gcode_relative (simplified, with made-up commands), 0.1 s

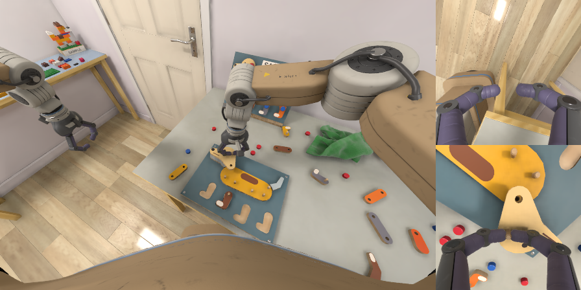R 412 -54 63, 0 0 -100, -11 99 0, 3, tips 0 -10 129, 0 9 130. L 450 511 85, 0 0 -100, 100 -5 0, 20, tips 0 18 130, 0 -19 131. Base. Head 0 53. Camera 98 3 553, 59 0 -81, 0 -100 0

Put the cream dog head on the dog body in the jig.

T1 G91 G1 X0.7 Y1.3 Z-0.4 A0.0 B0.0 C0.0 S0.0
T2 G91 G1 X0.6 Y1.3 Z-1.4 A0.0 B0.0 C0.0 S20.3
